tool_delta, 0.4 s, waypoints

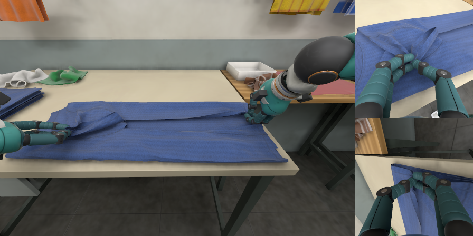R 232 251 379, -1 81 58, 0 58 -81, 0, tips 0 -3 141, 12 6 144, -12 7 145. L -278 236 268, 34 57 75, 92 -2 -39, 0, tips 0 4 141, 12 -8 145, -12 -6 145. Base. Head 0 35. Camera 1058, 0 58 81, 100 0 0

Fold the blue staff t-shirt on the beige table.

R500501499t500518489i500483491m500482491 L500501499499500501500t500481489i500519491m500516491 B500500500
